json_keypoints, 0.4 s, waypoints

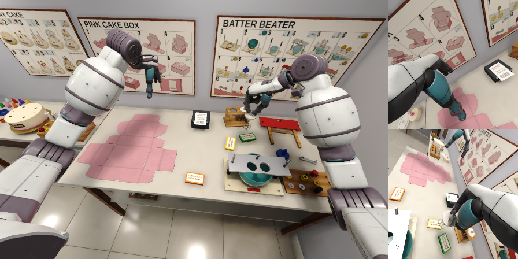R 664 -190 308, 2 0 -100, 46 89 1, 0, tips 21 46 153, 24 73 154, 9 55 79. L 743 286 348, 0 0 -100, -100 0 0, 119, tips 21 13 152, 30 -130 154, 6 -130 154. Base. Camera 107 9 748, 68 8 -73, 12 -99 0
{"right": {"points": [661.7, -189.6, 427.7, 659.9, -199.0, 307.6, 669.0, -181.2, 307.8], "thumb": [21.2, 45.9, 152.9], "index": [24.3, 72.6, 154.4], "middle": [8.7, 55.2, 78.7]}, "left": {"points": [742.7, 286.3, 468.1, 673.2, 286.2, 348.1, 812.2, 286.1, 348.1], "thumb": [21.4, 13.5, 151.9], "index": [29.9, -129.6, 153.6], "middle": [5.8, -130.1, 154.5]}, "base": [0.0, 0.0, 0.000]}

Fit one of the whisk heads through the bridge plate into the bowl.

{"right": {"points": [559.7, -204.0, 434.4, 557.0, -213.6, 314.4, 563.8, -194.8, 314.4], "thumb": [22.3, 56.4, 149.6], "index": [25.8, 62.7, 151.1]}, "left": {"points": [742.8, 286.7, 467.9, 673.3, 286.7, 347.9, 812.3, 286.7, 347.9]}, "base": [0.0, 0.1, 0.000]}
